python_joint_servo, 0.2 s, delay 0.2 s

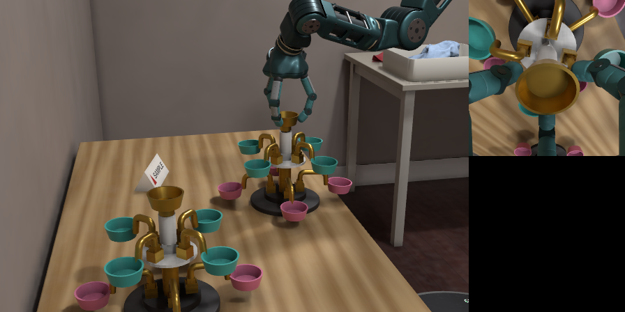R joints -23 39 70 -40 -101 -105, 573 139 214, 0 1 -100, -47 88 1, 53, tips 0 -34 152, 30 18 153, -30 17 152. Torso joints 786. Base. Camera 779 1456 598, -6 -94 -34, -100 7 -2
arm.servo_j([-0.407, 0.676, 1.216, -0.699, -1.762, -1.838])
arm.gripper.move(0.053)
arm.move_thumb(0.000, -0.034, 0.152)
arm.move_index(0.030, 0.018, 0.153)
arm.move_middle(-0.030, 0.017, 0.152)
torso.move(0.786)
base.move(0.000, 0.000, 0.000)

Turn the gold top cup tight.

arm.servo_j([-0.334, 0.506, 1.526, -0.309, -1.400, -2.684])
arm.gripper.move(0.064)
arm.move_thumb(0.000, -0.040, 0.152)
arm.move_index(0.035, 0.021, 0.152)
arm.move_middle(-0.034, 0.020, 0.152)
